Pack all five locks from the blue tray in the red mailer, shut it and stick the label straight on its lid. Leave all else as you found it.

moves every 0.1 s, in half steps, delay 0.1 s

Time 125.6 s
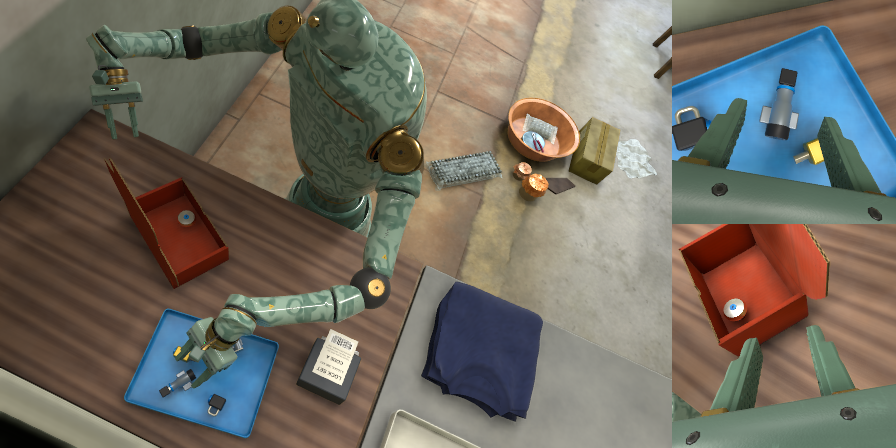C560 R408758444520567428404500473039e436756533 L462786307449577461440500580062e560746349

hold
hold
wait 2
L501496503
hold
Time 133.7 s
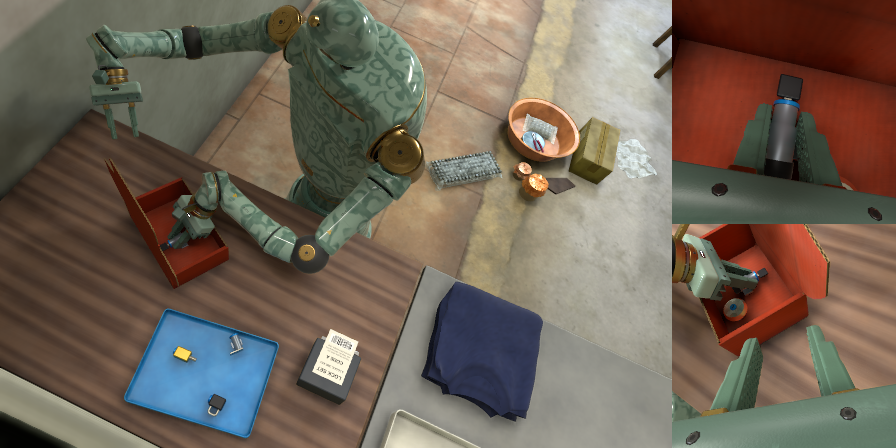C560 R408758444520567428404500473039e437756533 L440801394450579464442500581022e527757373

hold
hold
L500500500500500500512
hold
hold
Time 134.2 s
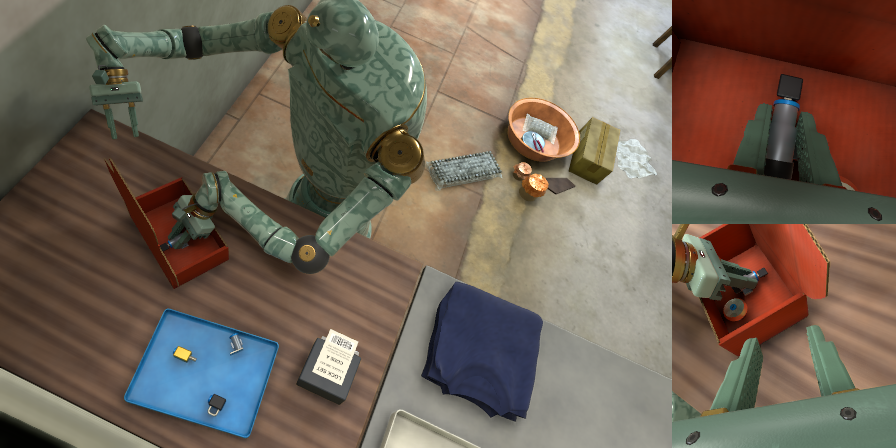C560 R408758444520567428404500473039e437756533 L440801393450579464442500581033e528757372

hold
L505492503
L510478506
L518458513
L527440518
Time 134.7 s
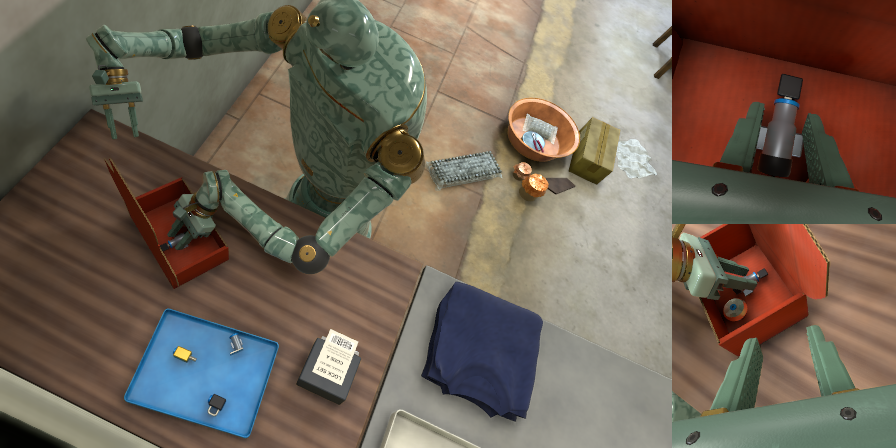C560 R408758444520567428404500473039e437756533 L441799394450579464442500581034e528757372

L531424518
L535412511500504500500e501462475
L536422482500512500505e521460459
L533450440500520500500
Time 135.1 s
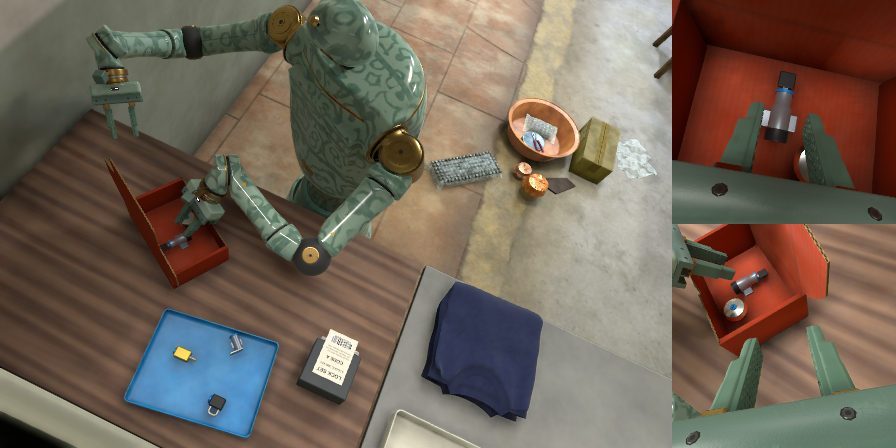C560 R408758444520567428404500473039e437756533 L447784397449578465443499582034e528752368

L528476412500526500504
L524492400500530500500
L523496398500530500504
L522498399499530502500
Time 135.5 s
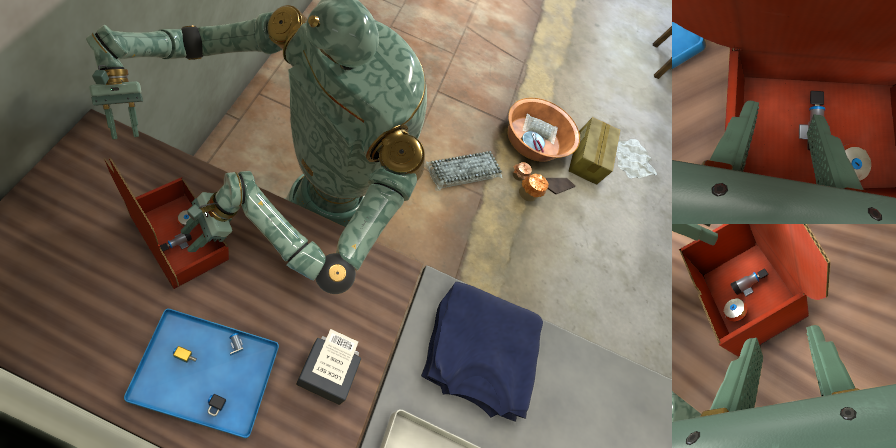C560 R408758444520567428404500473039e437756533 L453777384444578473456499590043e544748356

L523498398499530502504
L524498399499530502500
L523496400499530502504
L522498402499530502500
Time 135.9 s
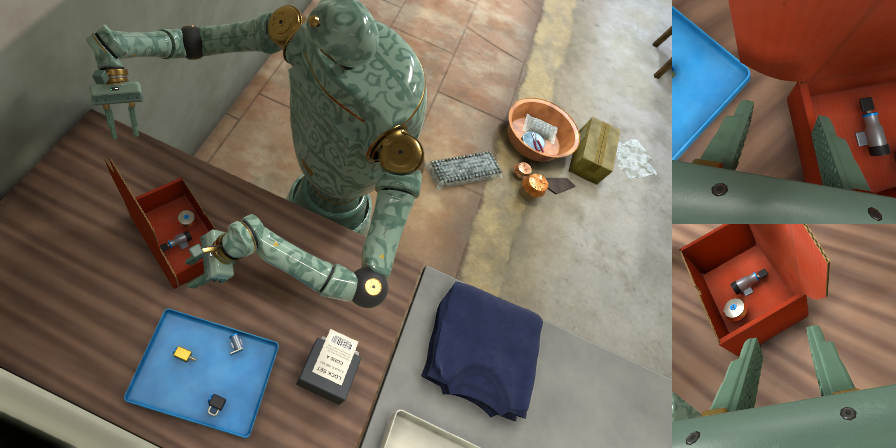C560 R408758444520567428404500473039e437756533 L457777363439578486477499597051e561746349

L523498400499532502504
L525500401497532501500
L523500400497530501504
L522504399500530500500
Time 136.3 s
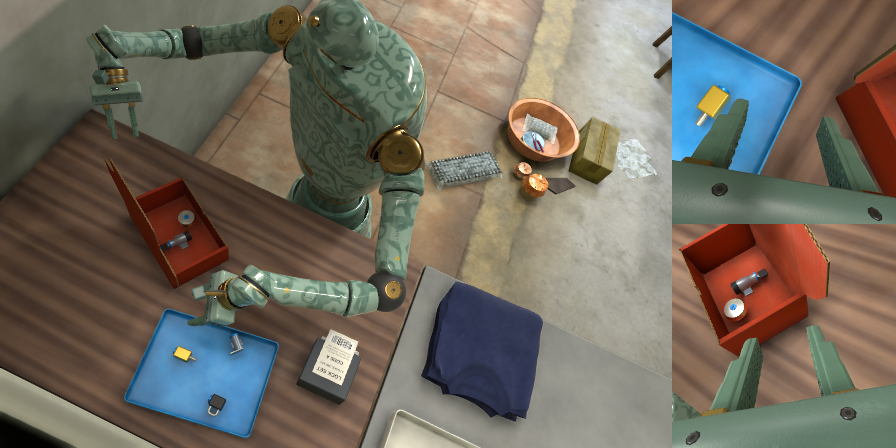C560 R408758444520567428404500473039e437756533 L463776339436577502502499600059e569743347

L513518418500526500500
L501542443499520502500
L491552472497512501500
L489544491
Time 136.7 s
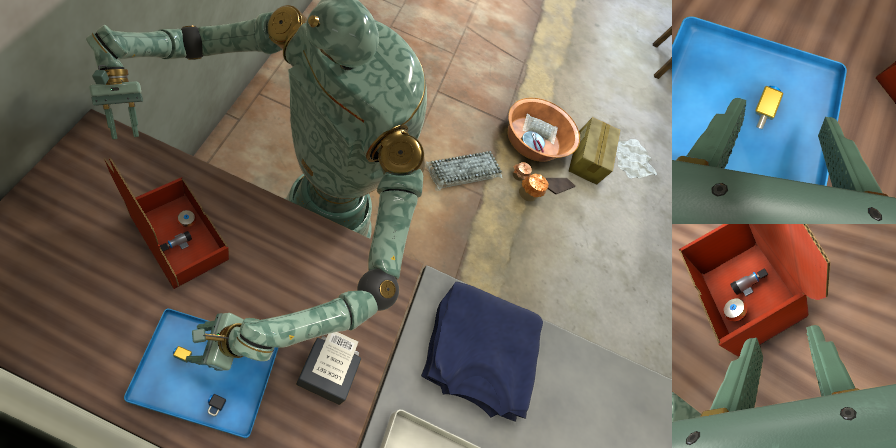C560 R408758444520567428404500473039e437756533 L465780321437576514521499598063e563744348

L493528500
hold
hold
hold
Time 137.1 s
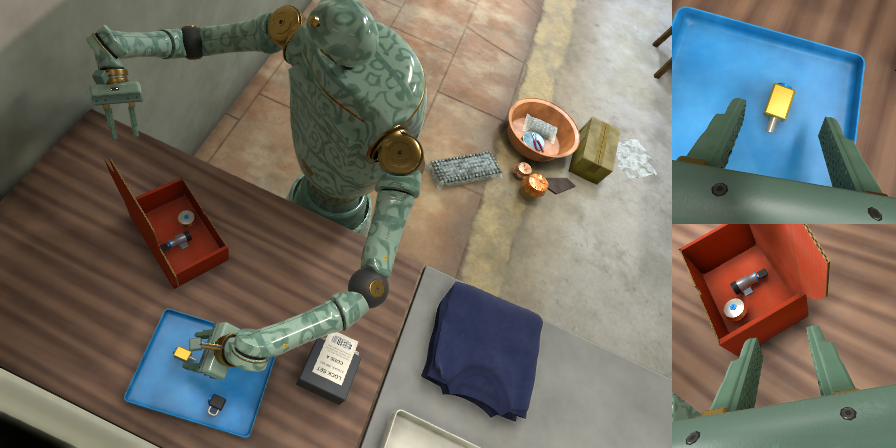C560 R408758444520567428404500473039e437756533 L463787320437576515523500597063e560747350

L494508503
L488520505
L480532507
L475540506500498500500
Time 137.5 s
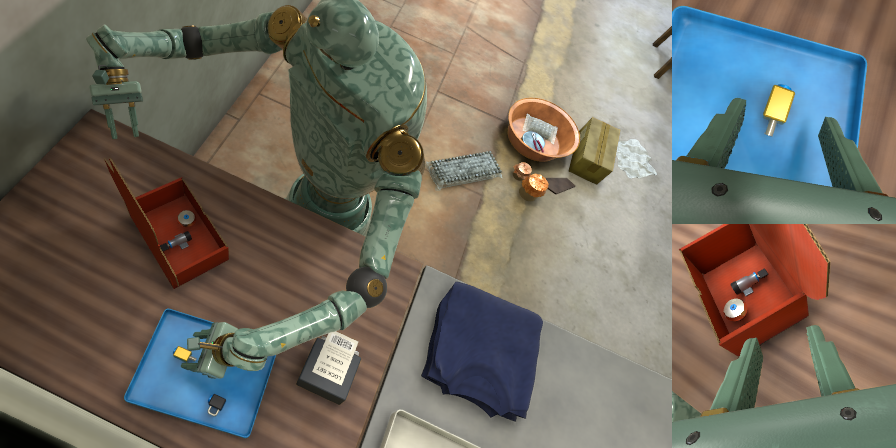C560 R408758444520567428404500473039e437756533 L462789320437577514523500597063e558748350

L478544506
L481540505
L485530505
L489522503
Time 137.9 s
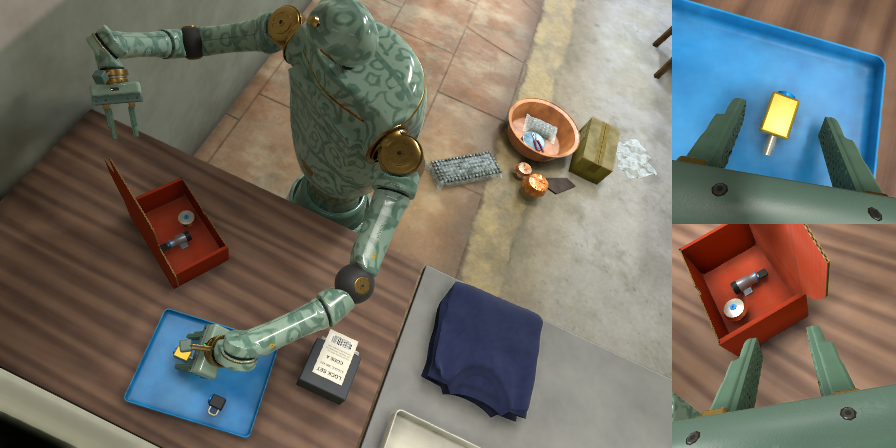C560 R408758444520567428404500473039e437756533 L457798321437577514522500598063e552751354

L497512501
hold
L502498501
L500498500500500500460
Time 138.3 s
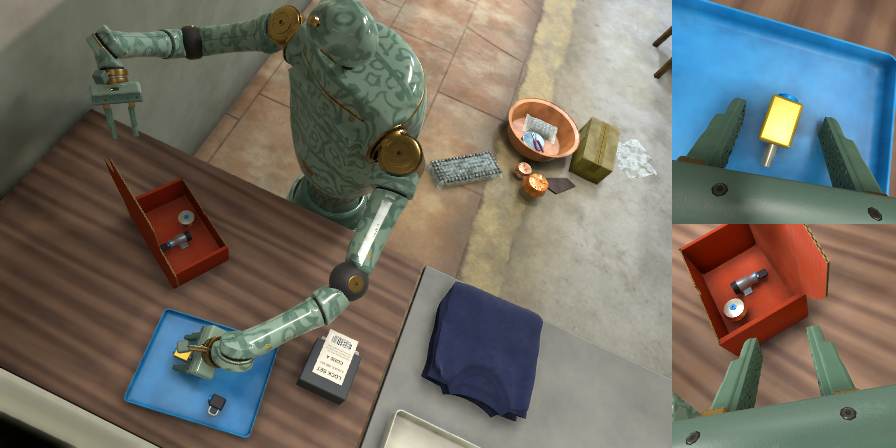C560 R408758444520567428404500473039e437756533 L456801321437577514522500598063e550752355

L500498500500500500460
L500498500500500500460
L502498501500500500474
hold
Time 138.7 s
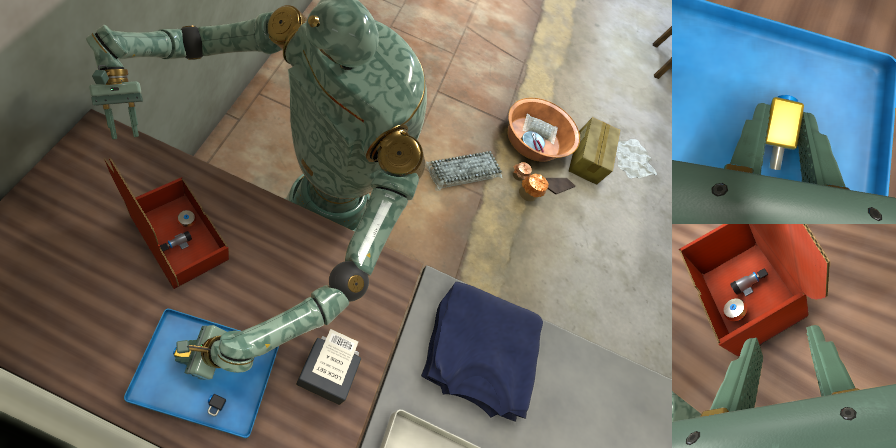C560 R408758444520567428404500473039e437756533 L456801321437577514522500598025e550752355

hold
L504484500
L507464500
L512440503
L516424512500498500500
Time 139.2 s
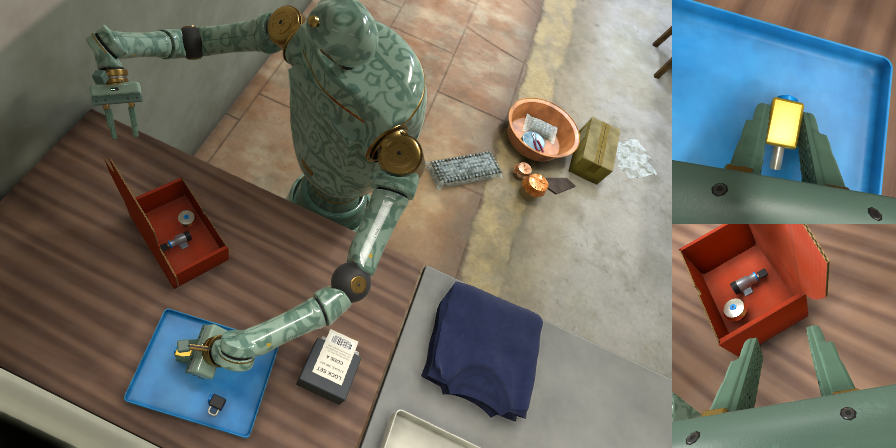C560 R408758444520567428404500473039e437756533 L456797321437577514522500598025e551751354

L518422541500496500500
L517432570502494501500e561476478
L514450591502492501500
L509466603502490501500
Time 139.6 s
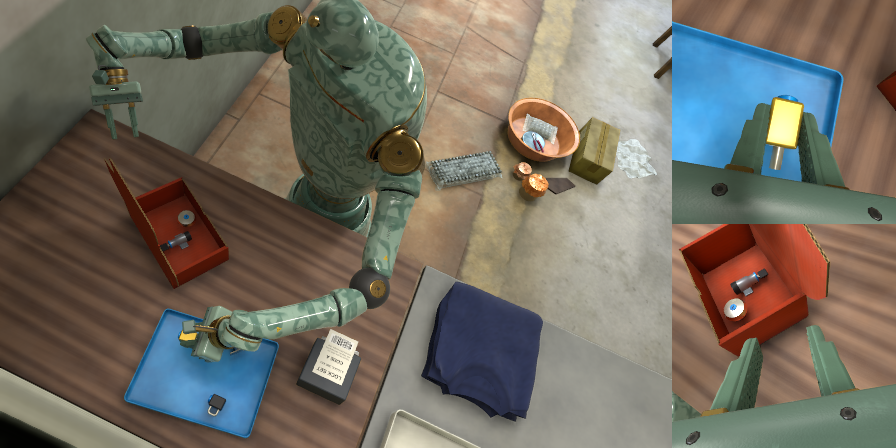C560 R408758444520567428404500473039e437756533 L460782329437577511518501598025e562746349

L502476608500488500500
L495480608501486498500
L486482608501484498500
L480488606500484500500
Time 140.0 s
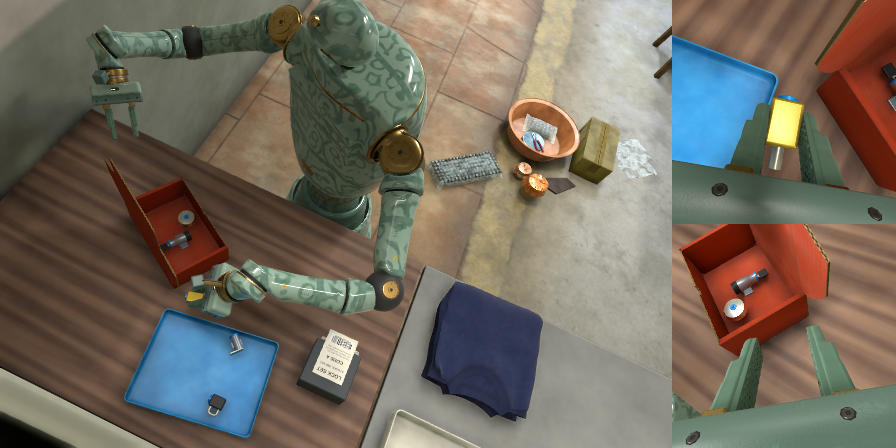C560 R408758444520567428404500473039e437756533 L461777351436577505509500600025e568744348

L472492607502482501500
L467496604503478499500
L462498601501478498500
L459500599501478498500
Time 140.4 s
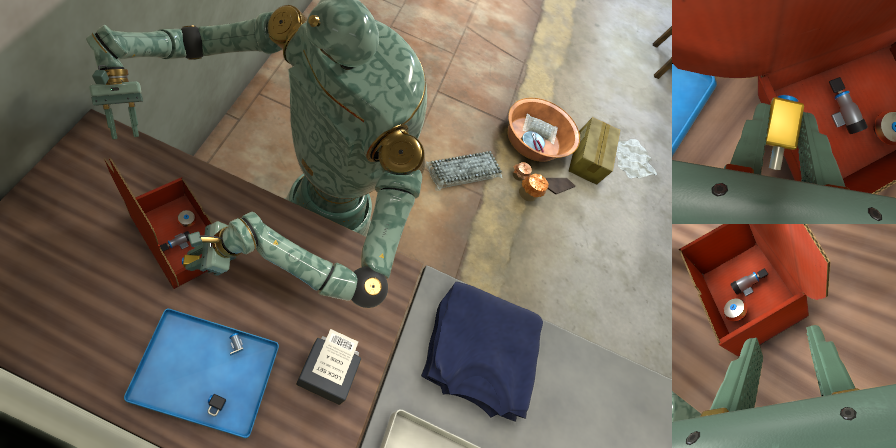C560 R408758444520567428404500473039e437756533 L455776373437577497495500600025e557746350

L457502598501476498500
L458502596500474500500
L456506595500476500500
L457514586500478500500
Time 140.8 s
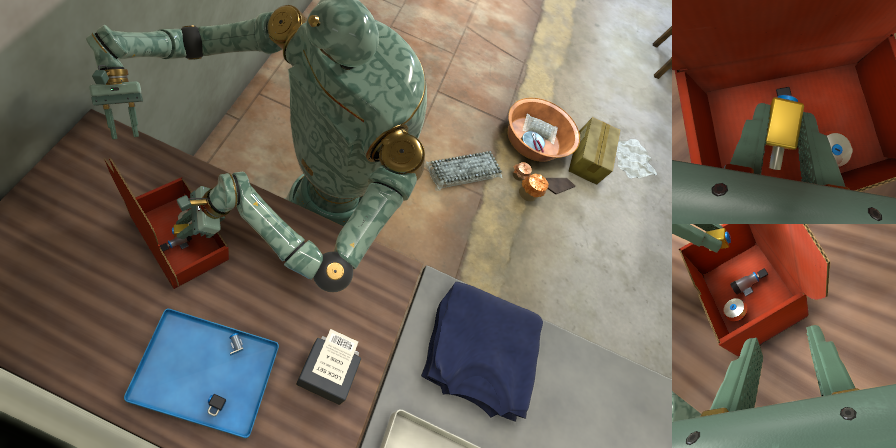C560 R408758444520567428404500473039e437756533 L446777394439578486478500598025e537748360

L460532560500484500500
L463552536501490498500
L467560509
L473562496e493520519
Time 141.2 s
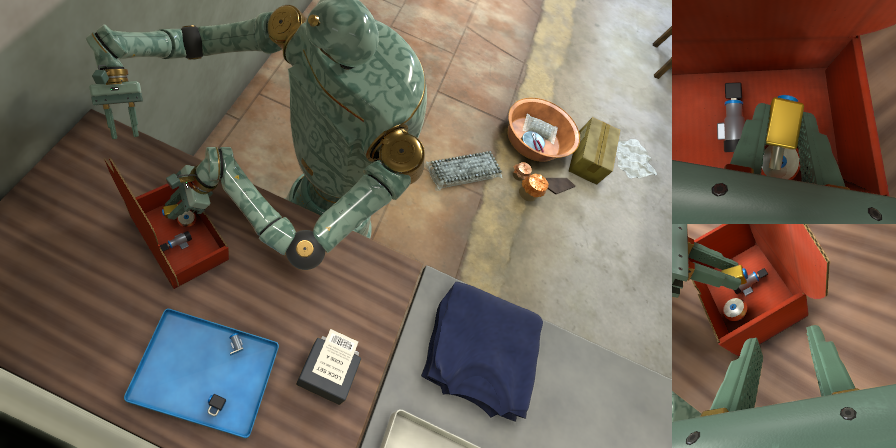C560 R408758444520567428404500473039e437756533 L437783407442579479466500594025e523751373

L476560490e497518512
L477558489e498520515
L482548492e499518513
L488534493e499510509
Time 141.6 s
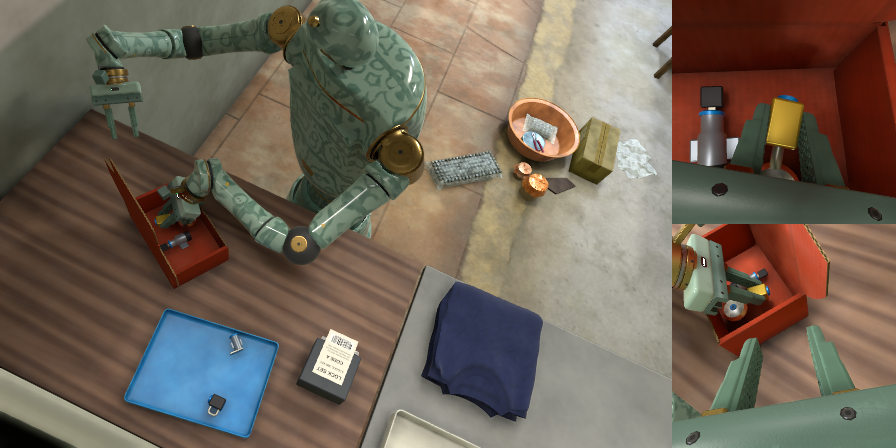C560 R408758444520567428404500473039e437756533 L430796406443579479465500594025e522755377

L496520495
L499506497
R502500501
hold
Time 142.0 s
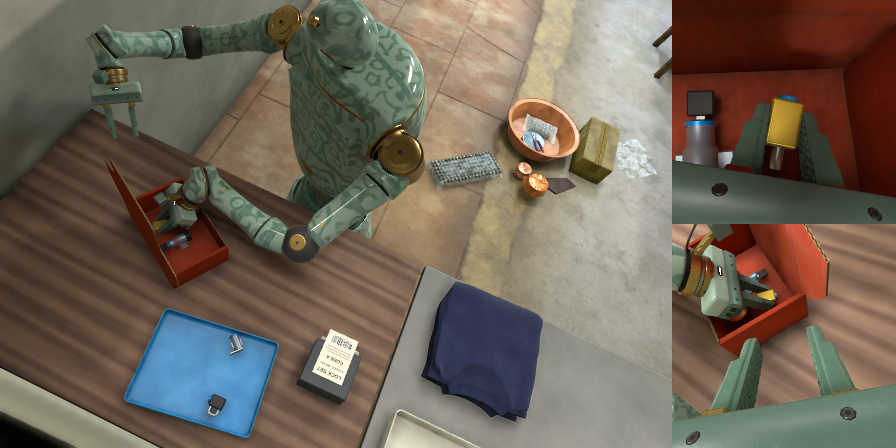C560 R408758444520567428404500473039e437756533 L428801405442579479466500594025e522757379

L500498500499498502512
hold
L502498501500500500500
hold
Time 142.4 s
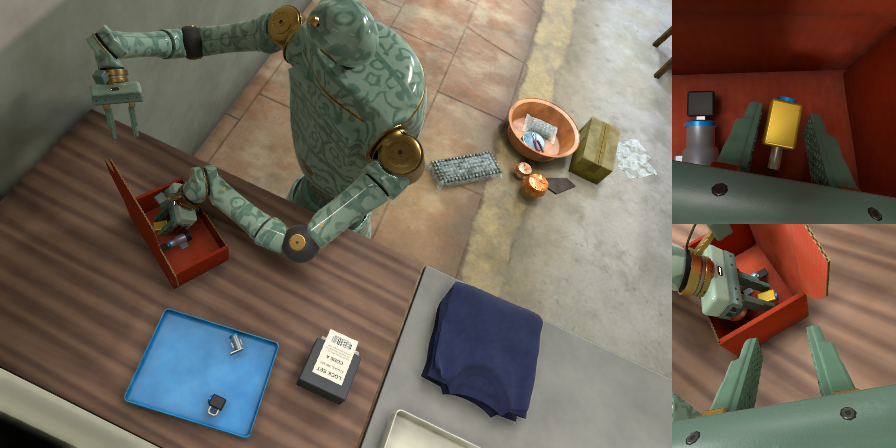C560 R408758444520567428404500473039e437756533 L428801405442579478465500594037e522757379

L503496499
L508486502
L515472506
L525452508
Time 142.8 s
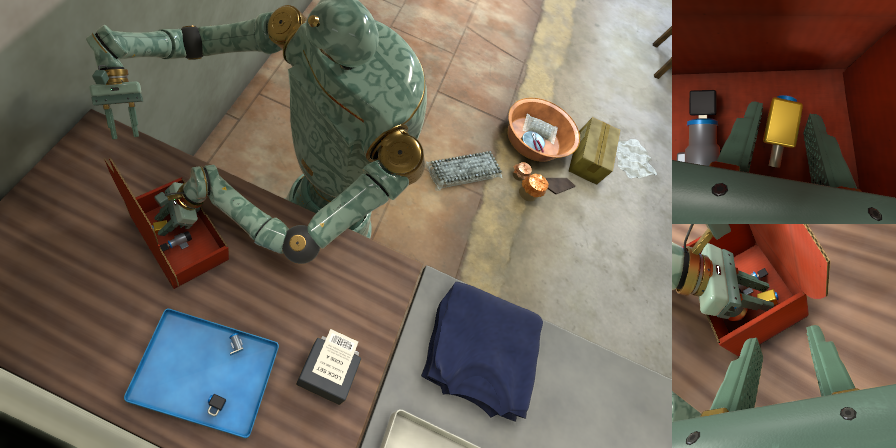C560 R408758444520567428404500473039e437756533 L429800405442579478465500594037e522757378

L533434510
L538418506e504468473
L541412496501498498500e507460467
L545432463501494498500e522466458
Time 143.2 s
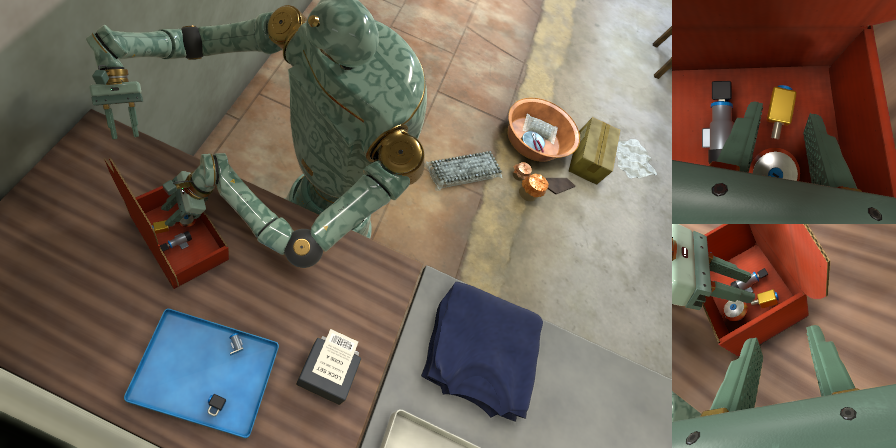C560 R408758444520567428404500473039e437756533 L434790407442579479465500594037e523753374

L546460429502490497500
L546482406502486497500
L544492401503486495500
L542498400503486495500
